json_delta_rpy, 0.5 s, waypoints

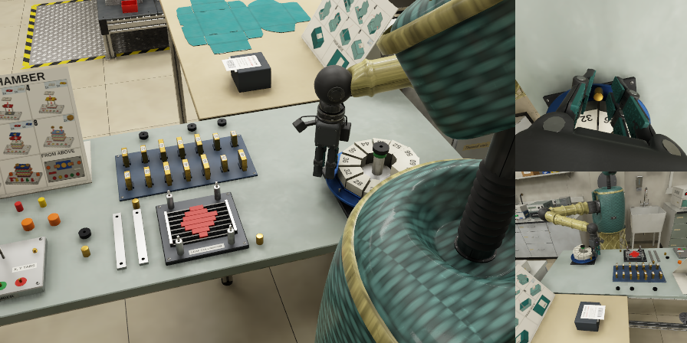R 627 -262 70, 0 1 -100, 70 -72 -1, 31. Base. Camera -159 391 899, 66 -39 -64, -51 -86 -1

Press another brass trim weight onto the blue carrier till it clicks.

{"arm": {"position": {"x": 3.6, "y": 20.2, "z": 46.3}, "rotation": {"roll": -0.4, "pitch": -0.1, "yaw": -4.6}}, "base": {"forward": -0.1, "left": 0.0, "turn_left": 0.0}}
